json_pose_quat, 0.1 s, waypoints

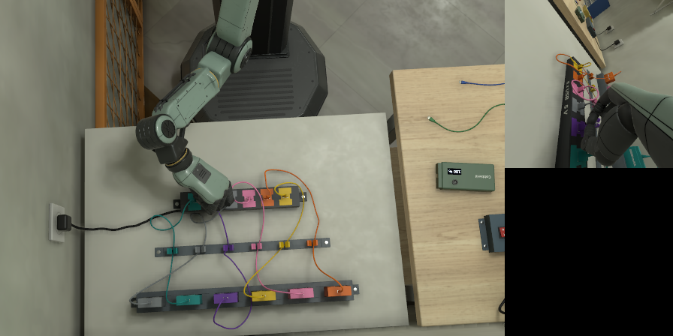R 588 -146 896, 41 -8 -91, 46 88 14, 0, tips 22 47 128, 26 64 125, 8 54 76, -14 52 67. Base. Camera 780 -58 2269, -20 1 -98, 6 100 0
{"arm": {"position": [0.588, -0.146, 0.896], "rotation": [0.213, 0.248, 0.945, 0.016], "gripper": 0.000, "thumb": [0.022, 0.047, 0.128], "index": [0.026, 0.064, 0.125], "middle": [0.008, 0.054, 0.076], "ring": [-0.014, 0.052, 0.067]}, "base": [0.000, 0.000, 0.000]}

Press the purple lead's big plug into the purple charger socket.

{"arm": {"position": [0.592, -0.144, 0.882], "rotation": [0.207, 0.249, 0.946, 0.011], "gripper": 0.001, "thumb": [0.024, 0.062, 0.121], "index": [0.027, 0.057, 0.124], "ring": [-0.014, 0.051, 0.067]}, "base": [0.001, 0.000, 0.001]}
